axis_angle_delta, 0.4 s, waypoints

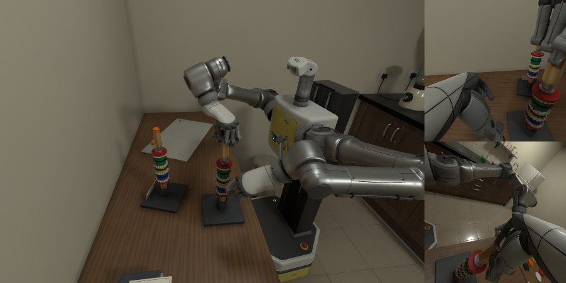R 499 249 327, 1 1 -100, -61 80 0, 15, tips 16 29 122, 18 72 123, 7 47 80, -11 44 71. L 480 372 230, 8 -49 -87, -99 -16 0, 32, tips 14 -17 123, 16 -84 124, 7 -47 80, -11 -43 71. Base. Camera 690 834 710, -21 -83 -52, -97 23 2

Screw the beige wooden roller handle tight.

right position: -0.2 0.0 -0.1; rotation: -0.07 0.05 1.00 9.5; gripper: 1.0; thumb: 0.0 0.4 0.0; index: 0.0 -0.4 -0.1; middle: 0.0 0.0 -0.1; ring: 0.0 0.0 0.0
left position: -0.1 0.0 0.0; rotation: -0.82 -0.54 -0.22 0.1; gripper: 3.1; thumb: 0.0 0.1 0.0; index: 0.0 0.0 -0.1; middle: 0.0 0.0 0.0; ring: 0.0 0.0 0.0
base: 0.0 0.0 0.0
